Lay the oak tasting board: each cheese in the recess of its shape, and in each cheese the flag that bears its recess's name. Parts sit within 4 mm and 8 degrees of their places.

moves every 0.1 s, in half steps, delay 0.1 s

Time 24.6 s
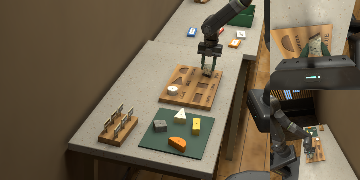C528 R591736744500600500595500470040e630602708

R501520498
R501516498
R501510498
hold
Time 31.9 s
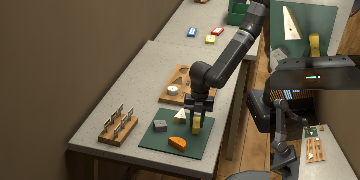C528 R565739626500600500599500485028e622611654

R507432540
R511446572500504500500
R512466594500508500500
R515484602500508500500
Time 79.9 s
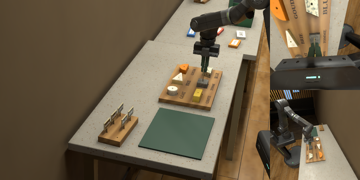C528 R582724715499600495595500470003e618613650

R501510498
R501508498
R501508498
R501508498
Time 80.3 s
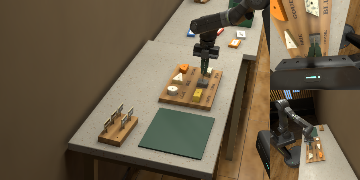C528 R582726715499600495595500470003e617613651

R501510498
R501508498
hold
hold
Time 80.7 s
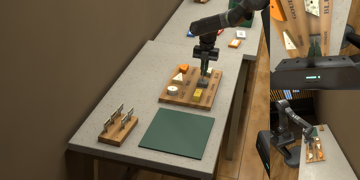C528 R582728715499600495595500470003e617614651

hold
R503498499500498500521
hold
R501500498
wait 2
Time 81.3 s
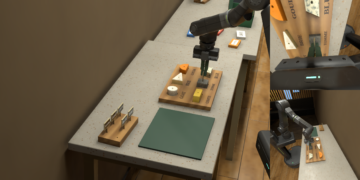C528 R582728715499600495596500471011e617614651

hold
hold
hold
R501484498
R502468496
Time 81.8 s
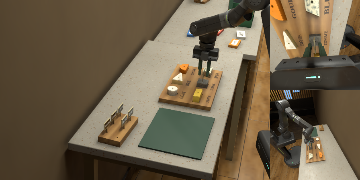C528 R582727715499600495596500471024e617614651

R497446492
R487432484
R463442460
R439462435502502501500
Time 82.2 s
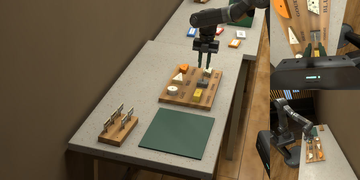C528 R578715711498600495596500471024e619610645

R423482421
R422492419500502500500
R422500419
R422500419500502500500
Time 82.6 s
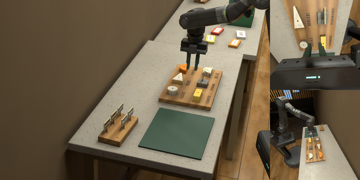C528 R561713694499600496595500470024e614608636

R422498419500504500500
R424498419
R424500419499502502500
R424500419
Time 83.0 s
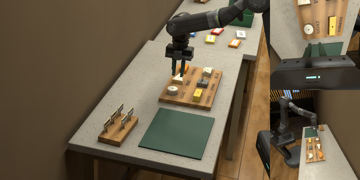C528 R544713677499600496595500468024e608609628

R424498419502502501500
R422498419502504501500
R424498418
R424498419
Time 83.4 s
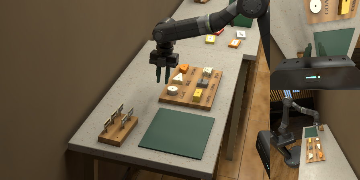C528 R527713660499600497594500466024e600612621

R424498419499502502500
R424500419
R424504419500502500500
R426510425500502500500
